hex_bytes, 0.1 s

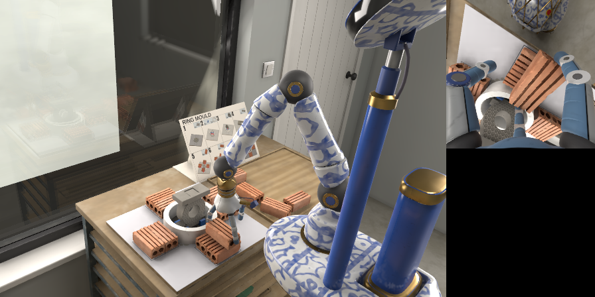R 86 867 1096, 13 98 12, -71 18 -68, 116, tips 0 -54 147, 64 31 149, -65 33 149. Base. Camera 984, 3 46 89, 100 -7 0

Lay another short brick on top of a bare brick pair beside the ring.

7D37FB8397E37FA80149C800800800800800800800800800800800800
